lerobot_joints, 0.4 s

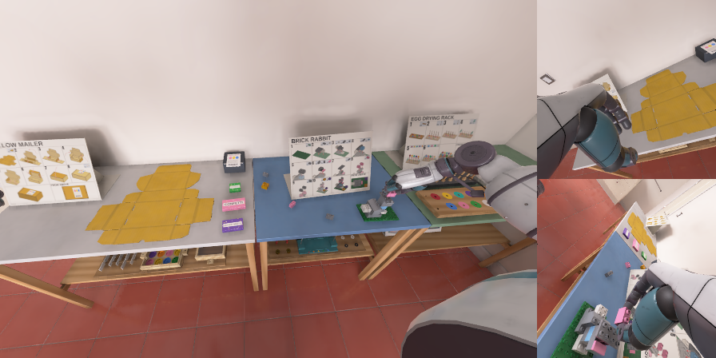R joints -18 63 39 99 104 -68 -91, 481 -654 170, 34 -11 -93, 35 94 1, 13, tips 21 36 153, 24 82 154, 9 55 79. L joints 119 90 -92 121 75 -66 34, 589 478 394, 1 0 -100, -100 0 -1, 36, tips 21 -30 154, 30 -86 154, 5 -87 154. Torso joints 514. Base. Camera 169 -27 711, 69 -23 -69, -32 -95 0
{"right_j1.pos": -18.2, "right_j2.pos": 63.3, "right_j3.pos": 39.4, "right_j4.pos": 99.1, "right_j5.pos": 104.3, "right_j6.pos": -68.4, "right_j7.pos": -90.6, "right_grip.pos": 11, "right_thumb_x.pos": 21.5, "right_thumb_y.pos": 35.6, "right_thumb_z.pos": 152.5, "right_index_x.pos": 23.5, "right_index_y.pos": 81.6, "right_index_z.pos": 154.3, "right_middle_x.pos": 8.9, "right_middle_y.pos": 55.5, "right_middle_z.pos": 78.8, "left_j1.pos": 119.1, "left_j2.pos": 90.4, "left_j3.pos": -91.6, "left_j4.pos": 120.5, "left_j5.pos": 75.0, "left_j6.pos": -65.9, "left_j7.pos": 33.6, "left_grip.pos": 30, "left_thumb_x.pos": 20.7, "left_thumb_y.pos": -30.2, "left_thumb_z.pos": 153.6, "left_index_x.pos": 29.9, "left_index_y.pos": -86.0, "left_index_z.pos": 154.3, "left_middle_x.pos": 5.4, "left_middle_y.pos": -86.6, "left_middle_z.pos": 154.2, "t1.pos": 514.0, "forward.pos": 0.0, "left.pos": 0.0, "turn_left.pos": 0.0}

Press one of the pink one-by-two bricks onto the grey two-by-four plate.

{"right_j1.pos": -17.5, "right_j2.pos": 64.4, "right_j3.pos": 36.9, "right_j4.pos": 95.1, "right_j5.pos": 106.3, "right_j6.pos": -70.4, "right_j7.pos": -97.4, "right_grip.pos": 0, "right_thumb_x.pos": 24.0, "right_thumb_y.pos": 53.6, "right_thumb_z.pos": 147.5, "right_index_x.pos": 25.9, "right_index_y.pos": 64.8, "right_index_z.pos": 149.4, "right_middle_x.pos": 8.9, "right_middle_y.pos": 55.6, "right_middle_z.pos": 78.8, "left_j1.pos": 119.1, "left_j2.pos": 90.4, "left_j3.pos": -91.6, "left_j4.pos": 120.5, "left_j5.pos": 75.0, "left_j6.pos": -65.9, "left_j7.pos": 33.6, "left_grip.pos": 30, "left_thumb_x.pos": 20.8, "left_thumb_y.pos": -30.2, "left_thumb_z.pos": 153.7, "left_index_x.pos": 29.9, "left_index_y.pos": -86.8, "left_index_z.pos": 154.3, "left_middle_x.pos": 5.4, "left_middle_y.pos": -86.6, "left_middle_z.pos": 154.1, "t1.pos": 514.2, "forward.pos": 0.0, "left.pos": 0.0, "turn_left.pos": 0.0}
